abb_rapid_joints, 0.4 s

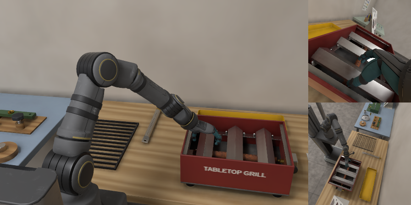R joints 9 33 -23 106 -51 17 118, 487 -299 941, 34 0 -94, 0 -100 0, 67, tips 12 -1 104, 20 79 106, 5 79 105. Torso joints 584. Base. Camera -502 -377 1621, 85 23 -47, 23 -97 -4
MoveAbsJ [9.0,32.6,-23.3,105.8,-51.2,17.0,117.7], vmax, fine, tool0;
g_MoveTo 67.3;
Set_thumb [12.5,-0.7,104.3];
Set_index [19.7,79.4,105.7];
Set_middle [5.1,79.0,105.1];
Set_torso [584.4];
Set_base [0.0,0.0,0.0];

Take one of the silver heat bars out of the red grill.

MoveAbsJ [6.0,37.1,-27.0,105.7,-52.8,13.4,122.5], vmax, fine, tool0;
g_MoveTo 61.4;
Set_thumb [12.5,3.8,104.3];
Set_index [19.7,76.9,105.7];
Set_middle [5.1,75.0,105.1];
Set_base [0.2,0.3,0.0];
